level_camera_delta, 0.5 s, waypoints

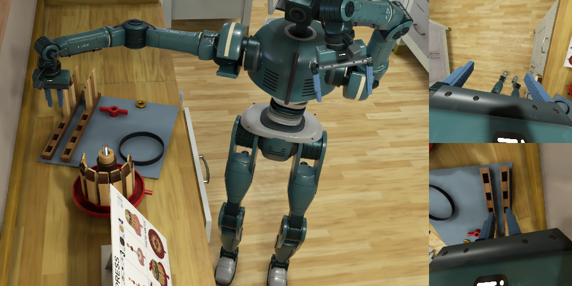R -449 1133 1415, 0 100 0, -100 0 -2, 24. L 370 766 1059, 25 94 -24, -97 26 0, 110. Base. Camera 2239, 5 67 74, 100 -7 0

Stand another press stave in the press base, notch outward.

R500500501500500500500 L500500501 B496508412
